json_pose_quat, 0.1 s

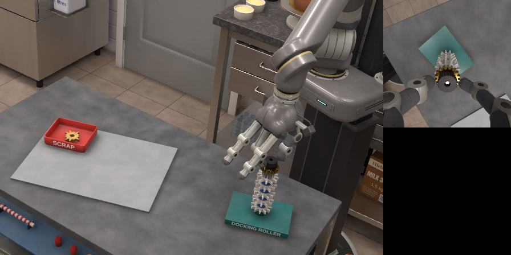R 518 227 209, 1 0 -100, 100 -8 1, 39, tips 0 -32 176, 30 123 159, 0 30 178, -30 124 157. Camera 1533 1015 1154, -56 -60 -57, -78 62 10
{"arm": {"position": [0.518, 0.227, 0.209], "rotation": [0.002, 0.736, 0.678, 0.002], "gripper": 0.039, "thumb": [0.000, -0.032, 0.176], "index": [0.030, 0.123, 0.159], "middle": [0.000, 0.030, 0.178], "ring": [-0.030, 0.124, 0.157]}}

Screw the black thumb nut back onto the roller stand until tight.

{"arm": {"position": [0.519, 0.227, 0.209], "rotation": [0.000, 0.568, 0.823, -0.001], "index": [0.030, 0.125, 0.156], "ring": [-0.030, 0.125, 0.157]}}
